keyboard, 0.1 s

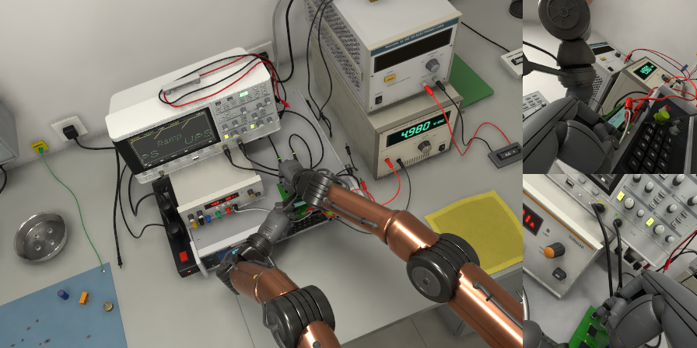R -113 1100 698, -29 94 16, -31 -25 92, 0, tips 17 37 67, 14 40 105, 5 37 62, -9 34 55. L -86 1120 615, 45 65 61, -39 76 -52, 0, tips 18 -37 67, 14 -43 105, 5 -37 62, -8 -34 55. Camera 1229, -13 83 55, 99 15 0

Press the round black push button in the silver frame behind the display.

R> d4 r10 s6
